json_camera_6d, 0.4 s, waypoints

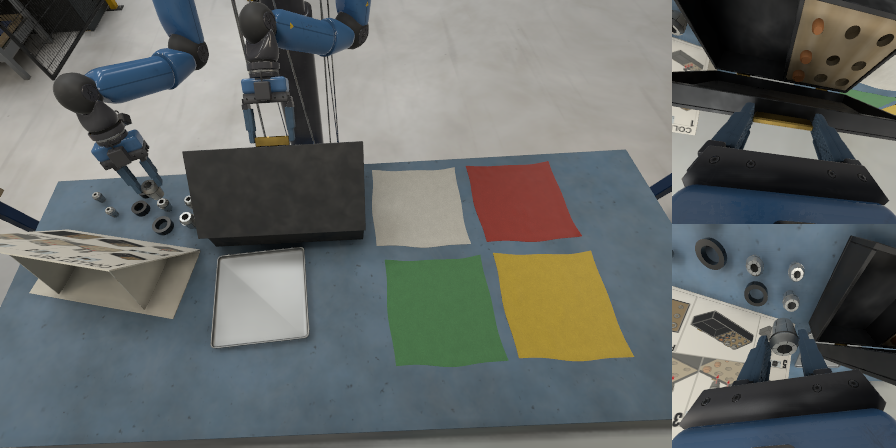R -466 -100 754, 18 70 69, 91 -39 15, 40. L -148 -203 708, 5 93 37, 100 -5 -2, 80. Base. Camera 788, -4 -46 -89
{"right": {"position": [-0.466, -0.100, 0.754], "rotation": [-0.374, -0.599, 0.708, 0.910, -0.386, 0.154], "gripper": 0.040}, "left": {"position": [-0.148, -0.203, 0.708], "rotation": [-0.002, -0.370, 0.929, 0.999, -0.051, -0.018], "gripper": 0.080}, "base": [0.000, 0.000, 0.000]}

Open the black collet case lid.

{"right": {"position": [-0.466, -0.101, 0.753], "rotation": [-0.374, -0.598, 0.709, 0.910, -0.386, 0.155], "gripper": 0.000}, "left": {"position": [-0.147, -0.183, 0.663], "rotation": [-0.008, -0.386, 0.923, 0.998, -0.059, -0.016], "gripper": 0.075}, "base": [0.000, 0.000, 0.000]}
